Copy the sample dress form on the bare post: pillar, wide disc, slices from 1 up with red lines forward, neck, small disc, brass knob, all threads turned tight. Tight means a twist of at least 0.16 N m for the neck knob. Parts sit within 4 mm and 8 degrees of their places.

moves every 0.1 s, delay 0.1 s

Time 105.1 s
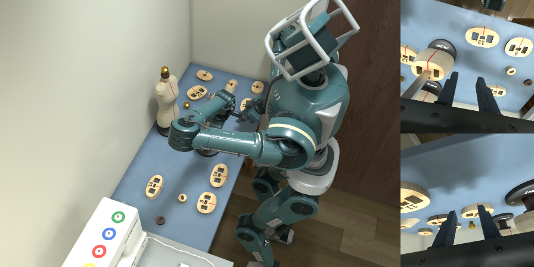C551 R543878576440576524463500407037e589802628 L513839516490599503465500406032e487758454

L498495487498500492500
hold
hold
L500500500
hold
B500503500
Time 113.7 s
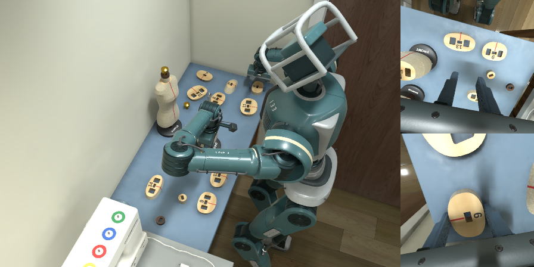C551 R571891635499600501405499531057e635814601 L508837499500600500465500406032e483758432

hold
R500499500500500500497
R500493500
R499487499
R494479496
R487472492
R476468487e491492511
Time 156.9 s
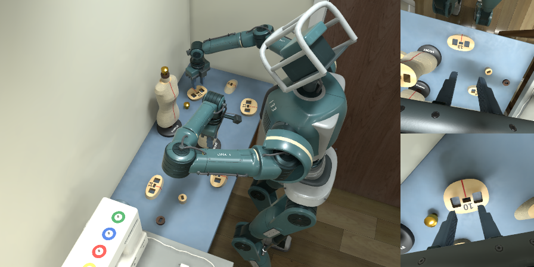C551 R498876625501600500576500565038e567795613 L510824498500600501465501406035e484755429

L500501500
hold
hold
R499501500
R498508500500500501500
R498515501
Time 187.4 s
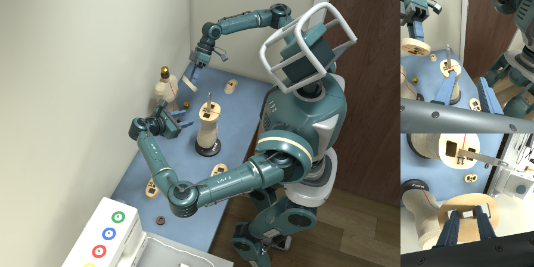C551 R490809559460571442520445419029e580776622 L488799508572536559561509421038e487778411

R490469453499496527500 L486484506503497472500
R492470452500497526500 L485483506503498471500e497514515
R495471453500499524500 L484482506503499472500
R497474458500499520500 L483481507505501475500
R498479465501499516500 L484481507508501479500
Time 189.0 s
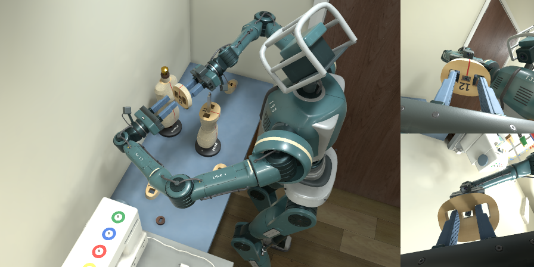C551 R484785520426530440555475420029e565780615 L475784514574470561555475420038e485791426

L505500503
L505500503
L505501503
L505501503499500500500
L505500503
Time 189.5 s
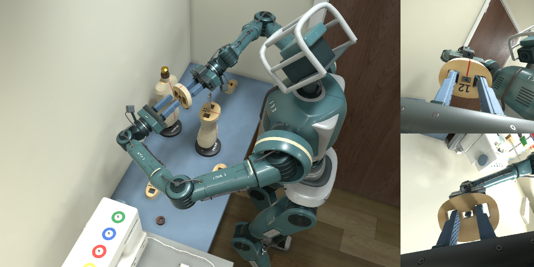C551 R484785520426530440554475420029e565780615 L478784516574470560555475420038e485792425

L505500503
L505501503
L505501503
L505501504
L505500503
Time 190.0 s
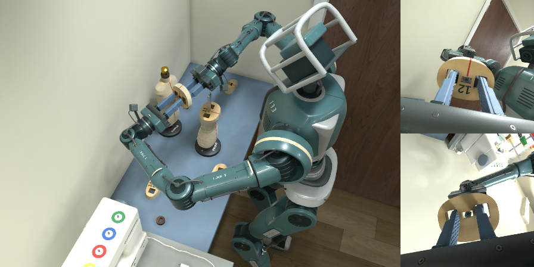C551 R484785520426530440554475420029e565780615 L481785517574470561555474421038e485792425

L505500503
L504501503
L503501503
L503500502
L502500501
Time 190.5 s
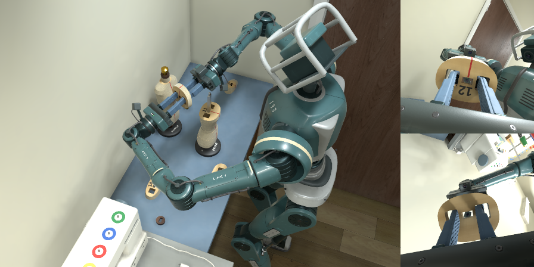C551 R484785520426530440554475420029e565780615 L483785519574470561555474421038e486793425

hold
hold
L500500500500500500461
hold
hold
hold
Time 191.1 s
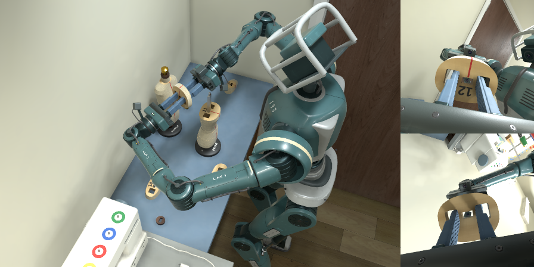C551 R484785520426530440555475420029e565780615 L483785519574470561555474421030e486793425

hold
hold
R500500500500500501510
R500500500500500500509
R500500500500500500500
hold
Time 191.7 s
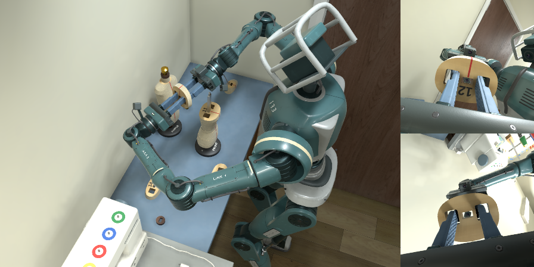C551 R484785520426530440555475420038e565781616 L483785519574470561555474421029e486793425

R501500500
R504499503
R508497507
R512495512501500500500
R514495518503500498500
R508504529508499495500
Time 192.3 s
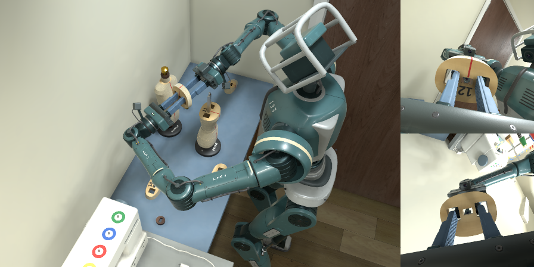C551 R487784523426530440555475420038e569779617 L483785519574470561555474421029e486793425

R499515540513498491500
R494523548517497488500 L502500502500501502500
R496526551520496486500 L504499504499501505500
R501527552521495484500 L508498509499502511500e495486508
R506528551522494483500 L511498512499503517500
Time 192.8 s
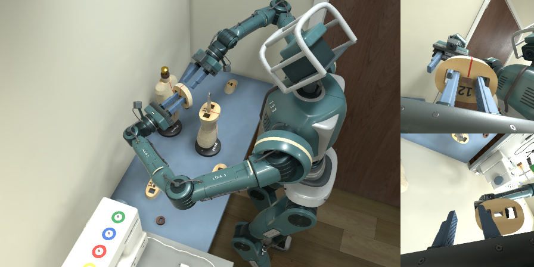C551 R488792543435555448554486417038e579770621 L484785520575473560555476420029e485792425

R510529551523494482500 L513499515498505522500
R514529550523493481500 L514501516498506524500
R518528549522493481500 L514502515498507525500
R522529547521493480500e497493499 L514503514498508525500
R526529545520493481500e498493499 L513504514499510525500
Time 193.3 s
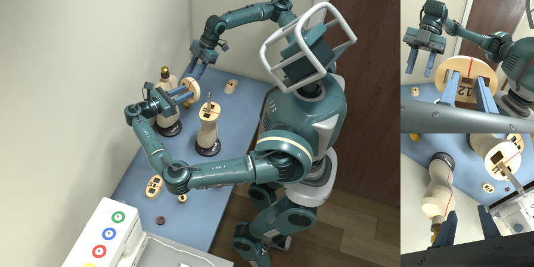C551 R494806569463588470561498421038e579767621 L490785527585505553553495416029e482781433

R529527543519493482500 L512505513499511525500
R531525540516494483500 L512506513499512525500
R530522535513496486500 L512507513498512524500
R523516526509498490500 L511508512498513523500
R514510517505499495500 L511508511498514522500e505475528
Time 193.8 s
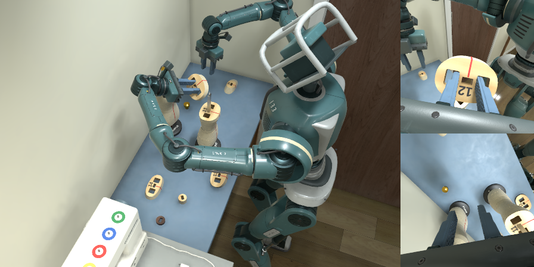C551 R509820590495600495570500428038e581766622 L497788534583544535533513407029e482769446

R506505509503500498500 L511509511498516522500
L511510511497516522500
L512511511497517521500
L511511511496517520500
L512512511495518519500
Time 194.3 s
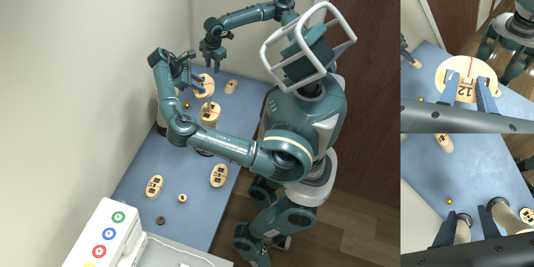C551 R513822595500600500570500429038e583767622 L503793539566575511500515401029e486758461

L512513512495518519500
L511514511496516516500
L509514509496513512500
L506514506497508507500
L502513502
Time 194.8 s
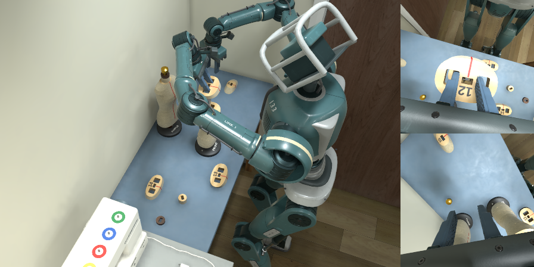C551 R513822595500600500570500429038e582767622 L508800545541591489468502405029e494752477

L500508500
R500500500 L500503500
hold
hold
L500502500500500501507
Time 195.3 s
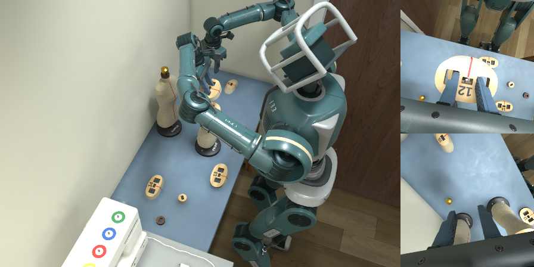C551 R513822595500600500570500429038e583767622 L509803546538592486465500406029e495754478

L500504499
L500507499
L500511500
L500513500e500503501
L500514500
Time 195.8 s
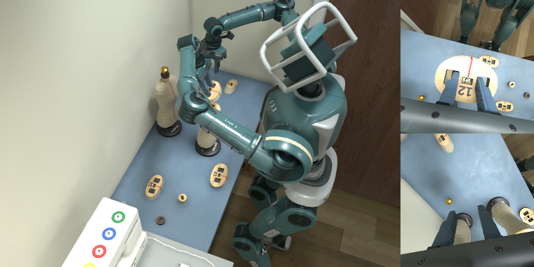C551 R513822595500600500570500429038e583767622 L509806545537592486465500406029e494755478

L500518500
L500525500
L500534500
L500538500
L500535500
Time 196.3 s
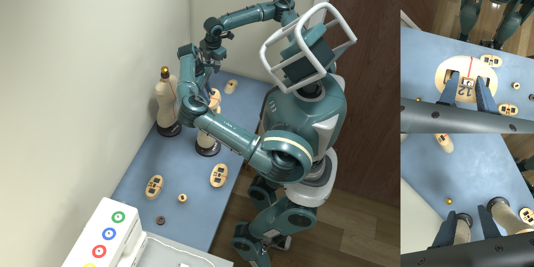C551 R513822595500600500570500429038e583767622 L509818545537592486465500406029e494760478

L500527500
L500519500
L500513500
hold
L500502500
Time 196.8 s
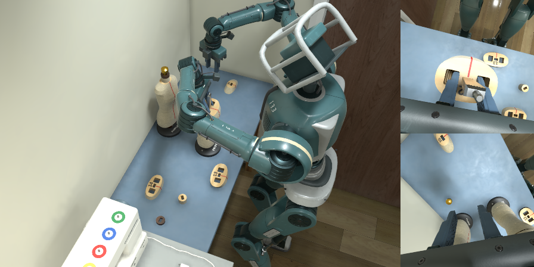C551 R513822595500600500570500429038e583767622 L509831545537592486465500406029e493767479

hold
hold
L500500500
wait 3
L500500500500500500510
L500500500500500500509
hold
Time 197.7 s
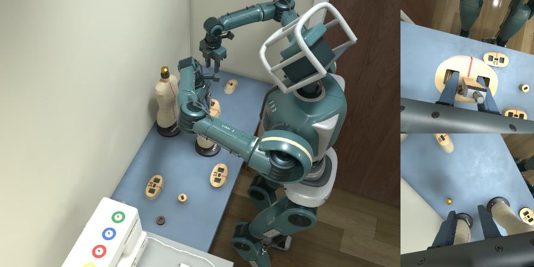C551 R513822595500600500570500429038e583767622 L509831545537592486465500406034e493767479

hold
L499498501
L497493501
L493487503
L486480505
L478481503
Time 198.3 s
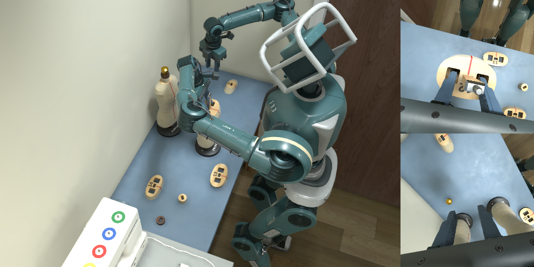C551 R513822595500600500570500429038e583767622 L507828546537592486465500406038e493766480

L468490495
L463502485
L463514473500499500500
L470524464
L481531459500498500500
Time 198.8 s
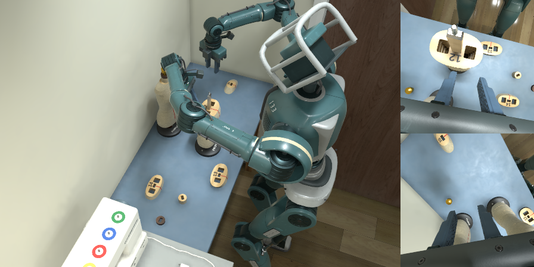C551 R513822595500600500570500429038e583767622 L492826541537592487466500406038e492766477

L493534459
L503537460499498499500e487511463
L512538464e491510465
L520538467500498500500e493510468
L526538471
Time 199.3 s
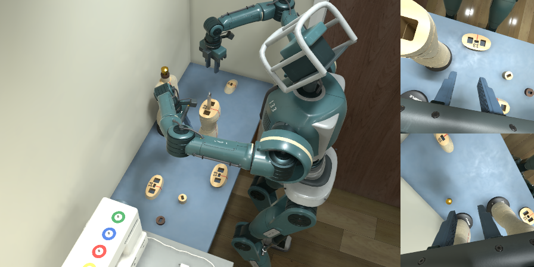C551 R513822595500600500570500429038e583767622 L489844520538591487468500405038e484772457

L532536476500499500500
L537537479500499499500
L539534483
L540533487
L539530491e502514505
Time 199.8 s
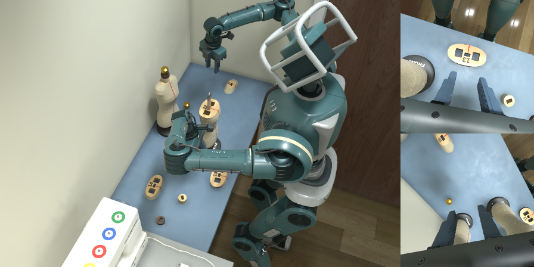C551 R513822595500600500570500429038e583767622 L506863508539591488470500405038e482780447

L533524495
L523517497
L513511499
hold
L501501500
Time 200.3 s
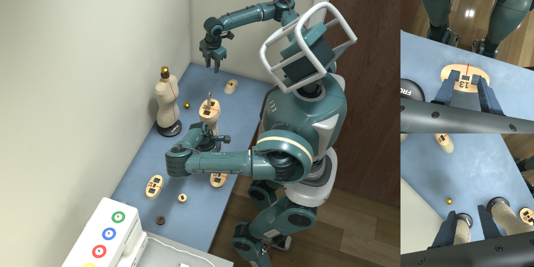C551 R513822595500600500570500429038e583767622 L520874505539591488470500405038e483786449

hold
hold
L499508499
L499517499
L499524499499500500500
L499526500
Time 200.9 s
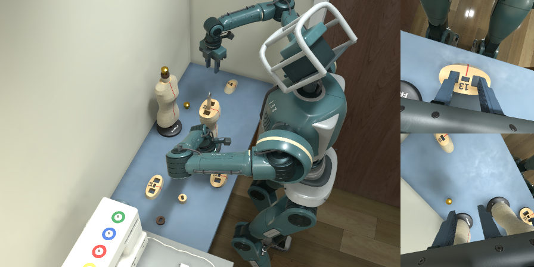C551 R513822595500600500570500429038e583767622 L520878505539591488470500405038e484788449

L500524500
L500521499
L500515500
L500510500
hold
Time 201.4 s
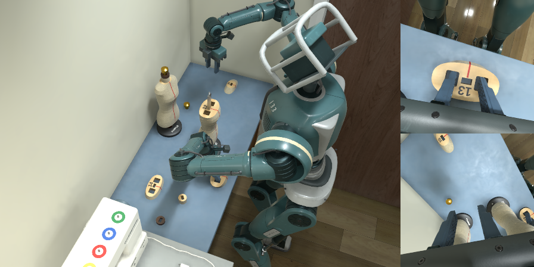C551 R513822595500600500570500429038e583767622 L520889504539591487470500405038e486796452

hold
hold
L499500500500499501462
hold
L500500500500500500500
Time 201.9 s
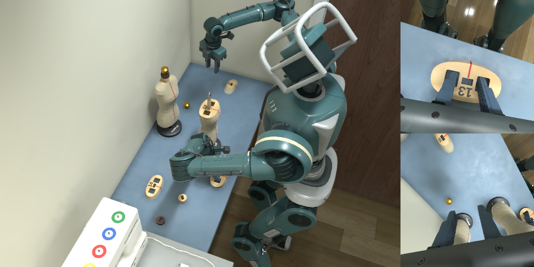C551 R513822595500600500570500429038e583767622 L520891504538592488471499404032e487796452

hold
hold
hold
L500497500
L500491500
L499479500
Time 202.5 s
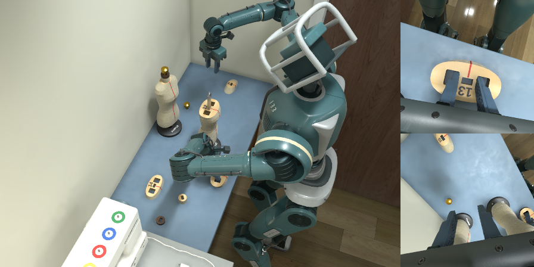C551 R513822595500600500570500429038e583767622 L520890504539591488471500404029e486796452

L497465498
L494454497e491468489
L491448497
L489445498
L488444499
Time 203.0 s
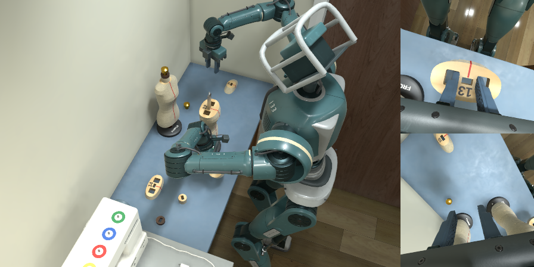C551 R513822595500600500570500429038e583767622 L517869504538592488471500404029e483784447

L488445501500501500500
L488445503e500467494
L488445505499502500500
L490444508
L491445511500501499500
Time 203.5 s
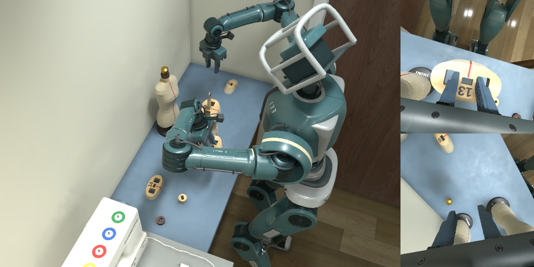C551 R513822595500600500570500429038e583768622 L511840505538592487469499405029e482767441

L491446513500501499500
R500500500 L492447517e505474513
L494448522500501500500
L496451527500502500500
L498455531
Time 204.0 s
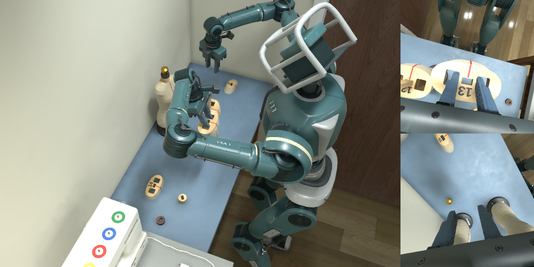C551 R513822595500600500570500429038e583767622 L507812514538592487468500405029e484754446

L500461538500501500500
L502470545500501500500
L503483546e517493547
L504496543
L503507536
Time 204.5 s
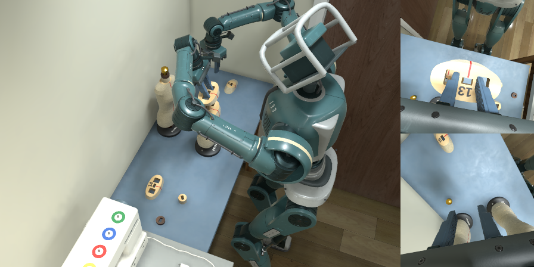C551 R513822595500600500570500429038e583767622 L508796535538591485465499406029e491748466

L503513528
L501516518
L500516508
L500512501
L500506499500501500500
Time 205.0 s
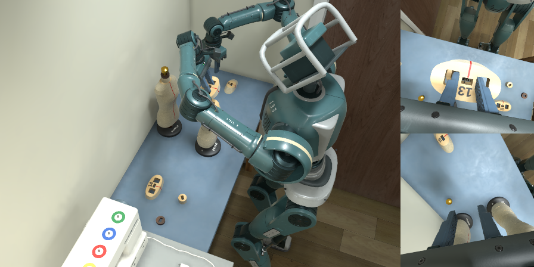C551 R513822595500600500570500429038e583767622 L509802545538591486466500406029e496752479

hold
hold
hold
L500501500500500501507
L500504501500499501500
L500508501
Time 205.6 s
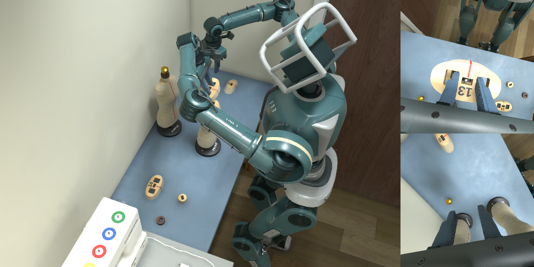C551 R513822595500600500570500429038e583767622 L509803545538592485465499406029e495753479

L500511500
L499513499
L500514500
L500517500
L500522500
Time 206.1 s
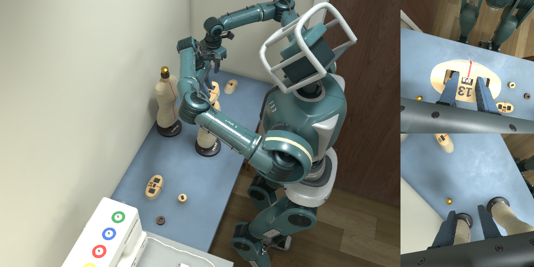C551 R513822595500600500570500429038e583767622 L509809545537592486466499406029e495755479

L500528500
L500531500
L500528500501500500500
L500521500e499507501
L500515500
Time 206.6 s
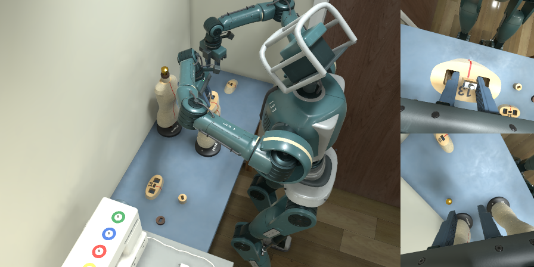C551 R513822595500600500570500429038e583767622 L509823545537592486466499406029e493763479

L500510500
L500506500
L500502500
hold
hold
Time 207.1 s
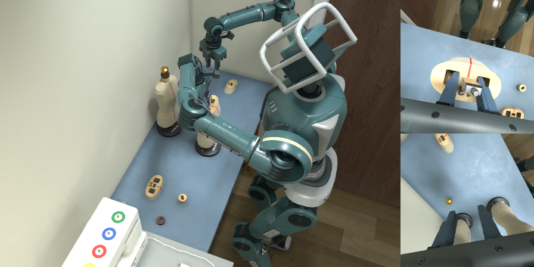C551 R513822595500600500570500429038e583767622 L509827545537592486466500406029e493764479

L500501500500500500510
L500501500500500500509
hold
hold
L499497500
L497492501
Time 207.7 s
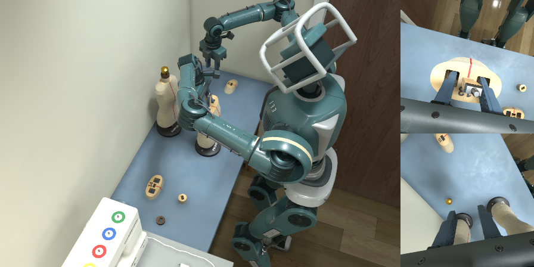C551 R513822595500600500570500429038e583767622 L509827545537592486466500406038e493764479

L492485503
L487479504
L479482502500500501500
L469493498501500503500
L462507491502500504500
